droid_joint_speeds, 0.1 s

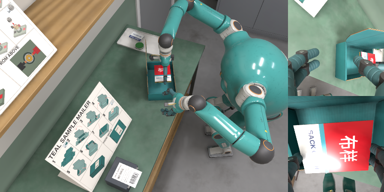R joints 153 46 -97 90 -58 84 -19, 493 -4 110, -1 0 -100, -1 -100 0, 116, tips 0 -68 146, 12 65 147, -12 65 146. L joints 138 111 -83 124 -66 54 -36, 507 238 173, 51 -50 -70, 0 -81 58, 61, tips 0 40 146, 12 -38 146, -12 -37 146. Torso joints 302. Base. Camera 575 908 1199, 3 -57 -82, -100 1 -4

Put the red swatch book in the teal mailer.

[-0.10, 0.01, -0.04, 0.11, -0.10, -0.14, 0.05, 0.20, 0.000, 0.000, 0.000, 0.000, 0.000, 0.000, 0.000, 0.000, 0.000, 0.00, -0.01, 0.00, 0.00, -0.01, 0.00, 0.01, 0.52, 0.000, 0.000, 0.000, 0.000, 0.000, 0.000, 0.000, 0.000, 0.000, 0.000, 0.000, 0.000, 0.00]
